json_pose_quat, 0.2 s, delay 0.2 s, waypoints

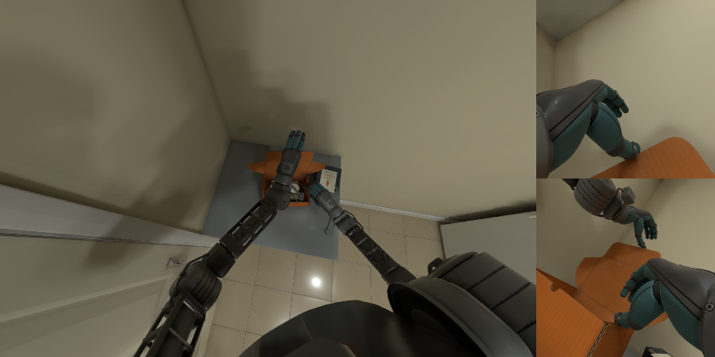R 375 -303 115, 84 23 -50, 48 13 87, 29, tips 15 26 124, 21 70 126, 4 70 125, -13 70 121. L 503 -281 350, 72 -67 -21, -16 14 -98, 56, tips 15 -12 125, 21 -83 126, 4 -83 126, -12 -83 122. Base. Head -24 68. Camera 212 -23 912, 34 -15 -93, -41 -91 0
{"right": {"position": [0.375, -0.303, 0.115], "rotation": [0.302, 0.527, 0.687, 0.399], "gripper": 0.029, "thumb": [0.015, 0.026, 0.124], "index": [0.021, 0.070, 0.126], "middle": [0.004, 0.070, 0.125], "ring": [-0.013, 0.070, 0.121]}, "left": {"position": [0.503, -0.281, 0.350], "rotation": [0.250, -0.313, 0.712, -0.577], "gripper": 0.056, "thumb": [0.015, -0.012, 0.125], "index": [0.021, -0.083, 0.126], "middle": [0.004, -0.083, 0.126], "ring": [-0.012, -0.083, 0.122]}, "base": [0.000, 0.000, 0.000], "head": [-0.425, 1.186]}

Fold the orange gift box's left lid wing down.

{"right": {"position": [0.374, -0.303, 0.109], "rotation": [0.302, 0.528, 0.688, 0.397], "gripper": 0.031, "thumb": [0.015, 0.023, 0.125], "middle": [0.004, 0.069, 0.126], "ring": [-0.013, 0.070, 0.122]}, "left": {"position": [0.472, -0.265, 0.339], "rotation": [0.249, -0.313, 0.713, -0.576], "gripper": 0.057, "thumb": [0.015, -0.010, 0.124], "index": [0.021, -0.082, 0.126], "middle": [0.004, -0.082, 0.126], "ring": [-0.013, -0.083, 0.122]}}
